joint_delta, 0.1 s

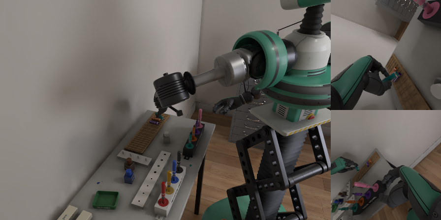R joints 66 34 -120 101 120 15 41, 333 92 104, -29 91 -29, 90 16 -40, 27, tips 15 26 124, 24 68 125, 6 67 125, -10 40 66, -22 39 60. L joints -2 82 -33 105 59 -11 -27, 431 391 101, 38 27 -89, -63 77 -3, 4, tips 15 -33 123, 16 -60 124, 7 -45 63, -10 -43 56, -22 -42 51. Torso joints 354. Base. Camera -600 816 840, 77 -34 -54, -41 -91 0

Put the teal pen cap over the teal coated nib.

R503500498502503501498501t500499500i500500500r500500500l500500500 L294508687537292516680496t501495499i501505499m500500500r500500500l500500500 B500500500
